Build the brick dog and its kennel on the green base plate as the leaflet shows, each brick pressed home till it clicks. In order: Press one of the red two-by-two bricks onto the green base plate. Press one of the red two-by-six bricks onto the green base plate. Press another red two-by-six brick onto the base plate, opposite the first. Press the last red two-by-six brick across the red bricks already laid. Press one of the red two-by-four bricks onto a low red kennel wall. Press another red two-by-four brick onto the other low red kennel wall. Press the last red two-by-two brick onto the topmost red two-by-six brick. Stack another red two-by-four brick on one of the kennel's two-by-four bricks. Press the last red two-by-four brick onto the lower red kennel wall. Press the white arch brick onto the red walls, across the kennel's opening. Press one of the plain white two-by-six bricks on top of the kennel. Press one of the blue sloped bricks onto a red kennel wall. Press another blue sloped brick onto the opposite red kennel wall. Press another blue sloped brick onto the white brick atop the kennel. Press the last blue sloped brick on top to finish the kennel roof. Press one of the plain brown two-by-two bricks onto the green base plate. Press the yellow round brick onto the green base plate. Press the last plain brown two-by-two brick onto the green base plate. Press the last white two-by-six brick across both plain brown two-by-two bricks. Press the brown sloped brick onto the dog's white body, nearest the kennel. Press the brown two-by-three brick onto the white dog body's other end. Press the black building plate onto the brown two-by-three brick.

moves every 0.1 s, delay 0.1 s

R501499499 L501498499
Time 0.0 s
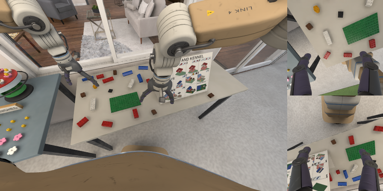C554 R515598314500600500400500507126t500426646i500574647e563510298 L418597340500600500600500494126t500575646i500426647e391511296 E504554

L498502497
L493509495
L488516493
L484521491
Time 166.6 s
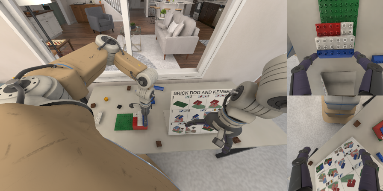C548 R561601286500600499426500567126t500426646i500574647e589512244 L501638329500600500498500600097t500559646i500445646e461543352 E542548

L500482500t500501500i500497500
Lt500498500
L500498499
Lt500491500i500506500
Lt500488500i500512500
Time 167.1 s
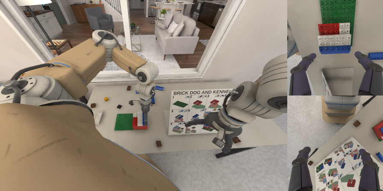C548 R561601286500600500426500567126t500426646i500574647e589512244 L501633330500600500498500600104t500561646i500440647e460539352 E542548

Li500512500
Lt500493500i500512500
Lt500496500i500512500
Lt500496500i500512500
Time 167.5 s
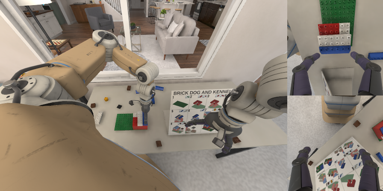C548 R561601286500600500426500567126t500426646i500574647e589512244 L501633329500600500498500600080t500549646i500453647e460539352 E542548

Lt500494500i500512500
Lt500492500i500505500
Lt500491500i500505500
Lt500498500i500505499
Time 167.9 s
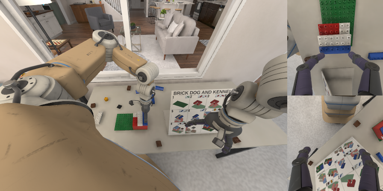C548 R561601286500600500426500567126t500426646i500574647e589512244 L501633329500600500498500600060t500542646i500465647e460539352 E542548

Lt500489498i500521495
Lt500495500i500501500
hold
hold
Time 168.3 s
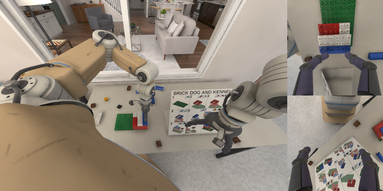C548 R561601286500600500426500567126t500426646i500574647e589512244 L501633329500600500498500600038t500532645i500478644e460539352 E542548

L500499499
L500503499
L500508498
L500510498
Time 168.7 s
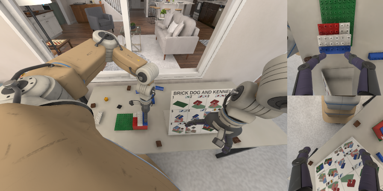C548 R561601286500600500426500567126t500426646i500574647e589512244 L501633330500600500498500600048t500533646i500469646e460540352 E542548

L500510498
L500510498
L499513498
L499513499t500498500i500502501
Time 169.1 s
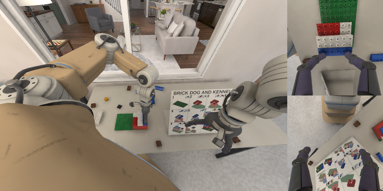C548 R561601287500600500426500567126t500426646i500574647e589512244 L501637330500600500498500600048t500533645i500469645e461542353 E542548

Lt500494500i500508500
Lt500490499i500515499
Lt500487498i500519497
L500508498
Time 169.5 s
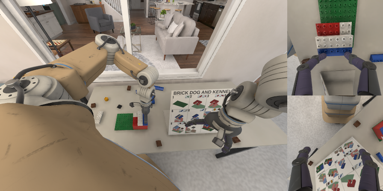C548 R561601287500600500426500567126t500426646i500574647e589513245 L502638331500600501497499600042t500532645i500473644e461543353 E542548

L500501495t500493500i500505500
L500492493t500502502i500490503e501492500
L499482496t500509502i500482504e497485501
L495476499t500510502i500484503e493485502
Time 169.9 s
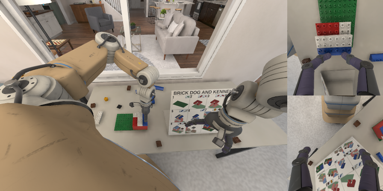C548 R561601286500600499426500567126t500426646i500574647e588512244 L501635329500600500498500600031t500526645i500479644e462541352 E542548

L482480504
L468486511
L460493514
L460497513
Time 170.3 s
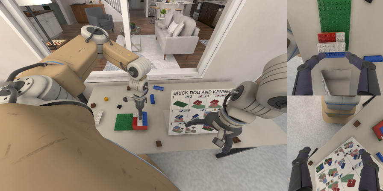C548 R561601286500600500426500567126t500426646i500574647e588512244 L492628333500600500498500600051t500534646i500467646e452536353 E542548

L467498510
L474498508
L487499504
hold
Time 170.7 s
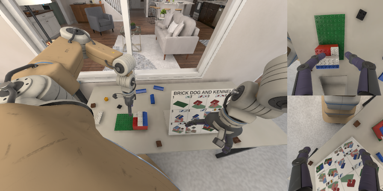C548 R561601286500600500426500567126t500426646i500574647e589512244 L480628337501600500498500600051t500534646i500467646e434536352 E542548

L500499499500500501500
hold
R500500497
R502504492
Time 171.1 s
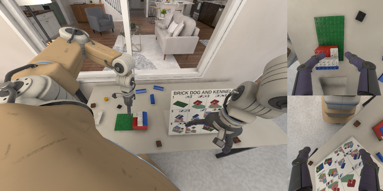C548 R561601286500600500426500567126t500426646i500574647e589512244 L478628338500600499498501600051t500534646i500467646e433536352 E542548

R505510486
R509516481
R511520476
R513525470
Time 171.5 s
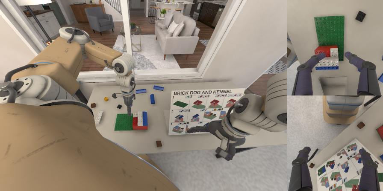C548 R564607280500600500426500567126t500426646i500574647e594515242 L478628338500600499498501600051t500534646i500467646e433536352 E542548

R515529466
R516530464
R515529465
R513526469e515516487
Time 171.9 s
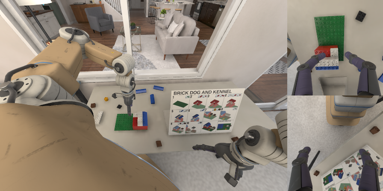C548 R570620266500600500426500567126t500426646i500574647e604523235 L478628338500600499498501600051t500534646i500467646e433536352 E542548

R511522474
R510518479
R507514484
R504507490
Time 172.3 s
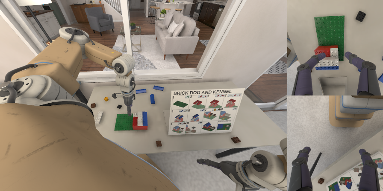C548 R575630256500600500426500567126t500426646i500574647e610530230 L478629338500600499498501600051t500534646i500467646e433537352 E542548

hold
hold
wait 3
R500498498
hold
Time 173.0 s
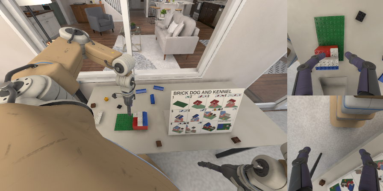C548 R576631254500600499426500567126t500426646i500574647e612531228 L478629338500600499498500600051t500534646i500467646e433537352 E542548

hold
hold
B500500501
B500499505
B499498510
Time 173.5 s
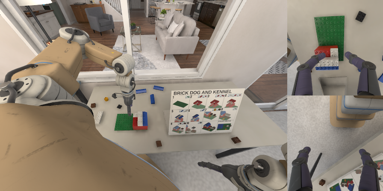C548 R576631254500600499426500567126t500426646i500574647e612531228 L478629338500600499498500600051t500534646i500467646e433537352 E542548

R500499498 B499497515
B499496521
B499496526
B499495531
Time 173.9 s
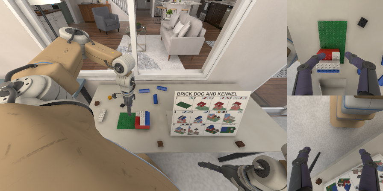C548 R575631254500600500426500567126t500426646i500574647e612531228 L478629338500600500498500600051t500534646i500467646e433537352 E542548

B498493536
B498492541
B498492545
B498491550
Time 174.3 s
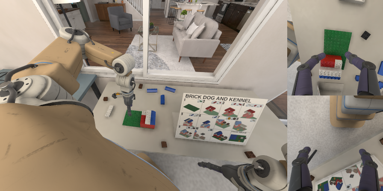C548 R576631254500600500426500567126t500426646i500574647e611531227 L478629338500600500498500600051t500534646i500467646e435537354 E542548

B498490555
B497490558
B497489562
B497488567
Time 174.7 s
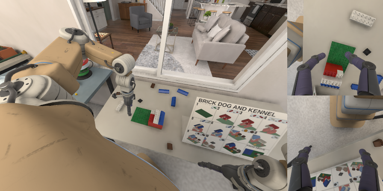C548 R575631254500600499426500567126t500426646i500574647e611531226 L478629338500600499498501600051t500534646i500467646e436537354 E542548

B497487569
B497487571
B497486575
B497485578
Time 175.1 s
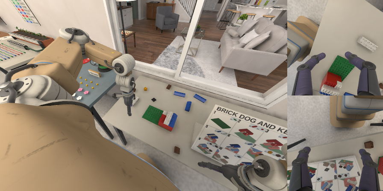C548 R576631254500600499426500567126t500426646i500574647e611531225 L478629338500600500498500600051t500534646i500467646e437537355 E542548

B497486579
B497485581
B497485582
L500498498 B497485583
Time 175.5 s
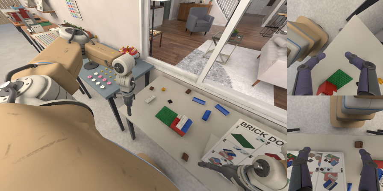C548 R576631254500600499426500567126t500426646i500574647e611531225 L478629338500600499498501600051t500534646i500467646e436537355 E542548

B497484585
B496484586
B496485584
B497484586
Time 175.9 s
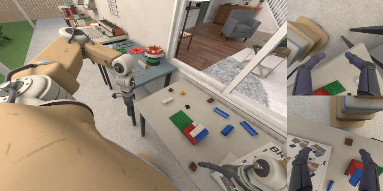C548 R576631254500600499426500567126t500426646i500574647e611531225 L478629338500600500498500600051t500534646i500467646e437536355 E542548

B497484585
B497485584
B497485583
B497485580
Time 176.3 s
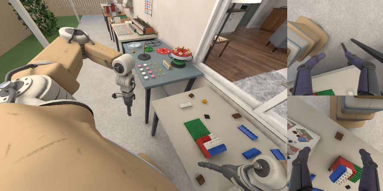C548 R576631254500600499426500567126t500426646i500574647e611531225 L478629338500600500498500600051t500534646i500467646e436537355 E542548

B497486578
B497486578
B497486575
B497487572
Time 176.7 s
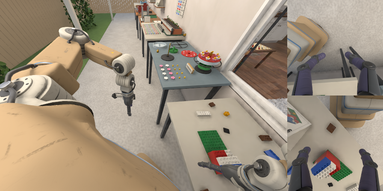C548 R576631254500600499426500567126t500426646i500574647e612531228 L478629338500600500498500600051t500534646i500467646e433537352 E542548

B497488569
B497488564
B497488562
B498490557
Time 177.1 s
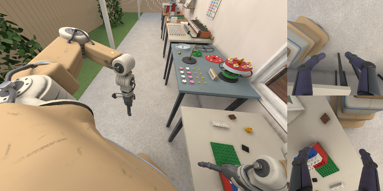C548 R576631254500600499426500567126t500426646i500574647e611531226 L478629338500600499498501600051t500534646i500467646e435536354 E542548

B498490554
B498491550
B498492545
B498493540
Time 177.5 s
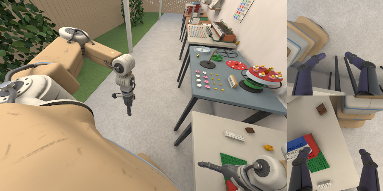C548 R576631254500600499426500567126t500426646i500574647e612531228 L478629338500600500498500600051t500534646i500467646e433537352 E542548

B498493536
B498494530
B499496525
B499497520
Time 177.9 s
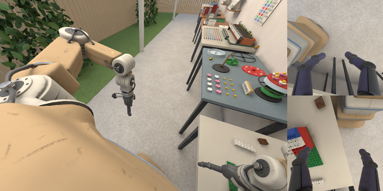C548 R576631254500600499426500567126t500426646i500574647e612531228 L478629338500600500498500600051t500534646i500467646e433537352 E542548

B499497515
B500498509
B500499504
hold
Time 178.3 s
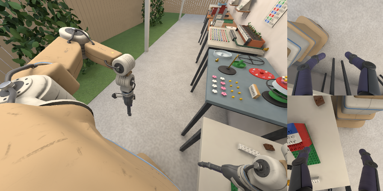C548 R576631254500600499426500567126t500426646i500574647e612531228 L478629338500600500498500600051t500534646i500467646e433537352 E542548

hold
hold
E488500
E465500
E435500
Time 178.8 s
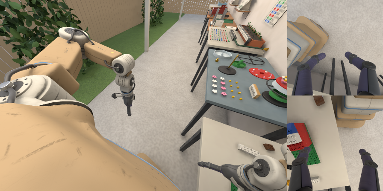C548 R575631255500600499425500566126t500426646i500574647e612531229 L477629338500600499497500600051t500534646i500467646e432536351 E541548

E403500
E376500
E357500
E345500
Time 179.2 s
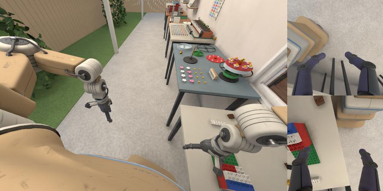C548 R566631276500600499409500542126t500426646i500574647e608531261 L449629327500600499469500595051t500534646i500467646e401536328 E525548

E344500
E352500
E369500
E393500
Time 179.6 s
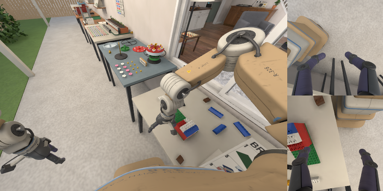C548 R519631310500600500405500469126t500426646i500574647e560531328 L398629267500600499412500548051t500534646i500467646e363537235 E482548

E422500
E455500
hold
hold
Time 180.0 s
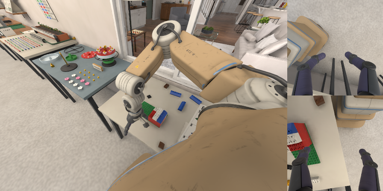C548 R490631312500600500423500436126t500426646i500574647e521531344 L393629228500600500401500513051t500534646i500467646e372537186 E460548

hold
hold
hold
hold
R508499508t500507500i500493500
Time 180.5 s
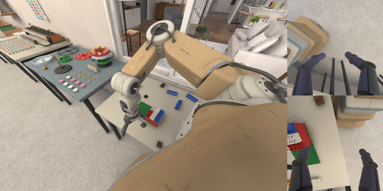C548 R486631312501600500426500433126t500426646i500574647e516531345 L393629224500600500400500508051t500534646i500467646e374537180 E458548

R515499517500499500500t500508502i500495502
R521499526500498500500t500514504i500479505
R526499532500498500500t500502499i500497499
R532499538500497500500i500501498
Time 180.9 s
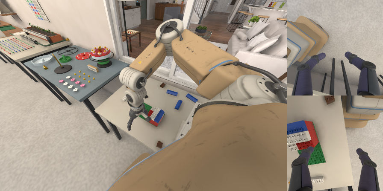C548 R493631320501600500427500432109t500436649i500562650e524531349 L393629224500600500400501508051t500534646i500467646e374537180 E458548

R538499543500496500500t500497497i500506496
R544499542500497501500t500501499i500500498
R550499539501497500500t500509502i500485502
R553499533501496500500t500523502i500466501e566510495
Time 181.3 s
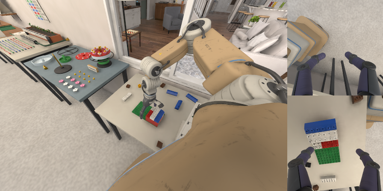C548 R510631338500600499430499428112t500435646i500564647e549531354 L393629223501600500400501508051t500534646i500467646e374537180 E458548

R556500528501496500500t500500499i500501500e566515488
R559500523501497499500t500493498i500511498
R560499519501497499500
R559500516501497500500
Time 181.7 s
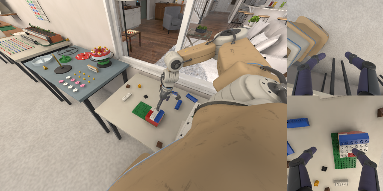C548 R535631350500600500434499424102t500439646i500558648e579536348 L393629223500600500400500508051t500534646i500467646e374537180 E458548

R559503515500497500500
R556508515500496499500
R552512516501496499500
R541517516501497499500
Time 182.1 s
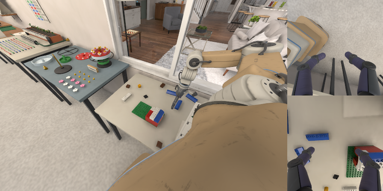C548 R560634357499600499439498421109t500437646i500562647e600542334 L393629224500600500400500508051t500534646i500467646e373537180 E458548

R531521514501498499500
R523520512501498499500
R516515509
R508508505
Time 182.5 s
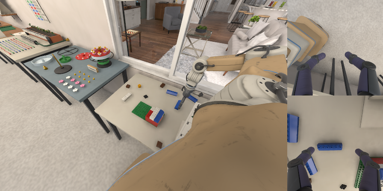C548 R573643363499600499441499419109t500437646i500563647e604543331 L393629224500600499400500508051t500534646i500467646e373537180 E458548

hold
hold
hold
hold
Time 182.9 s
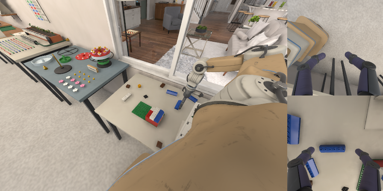C548 R574645364500600499441499419109t500437646i500563647e603543331 L393629224500600499400500508051t500534646i500467646e373537180 E458548

hold
R499498499
R498498498
hold
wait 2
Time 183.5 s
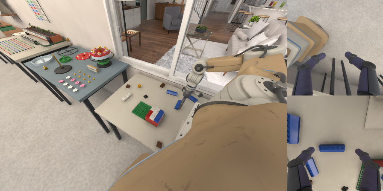C548 R574644364500600500441500419109t500437646i500563647e603543331 L393629224500600499400500508051t500534646i500467646e373537180 E458548

R496504506500498500500
R492511512500497500500
R493518511500496500500
R495521508501496500500e482507513
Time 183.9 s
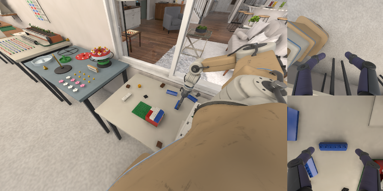C548 R572647367500600499443499418109t500437646i500563647e599543335 L393629224500600499400500508051t500534646i500467646e373537180 E458548

R498519504e488508508
R499514499t500507500i500495500e492507505
R499506499
R500501499i500495500
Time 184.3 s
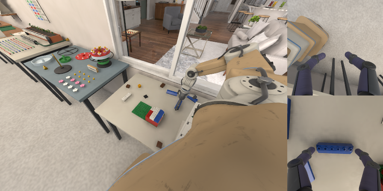C548 R571656369500600500446500416108t500438646i500562647e594546339 L393628224500600500400500508051t500534646i500467646e373537180 E458548

Ri500495500
Ri500495500
Rt500501500i500495500
Rt500502500i500495500
Rt500504500i500499500
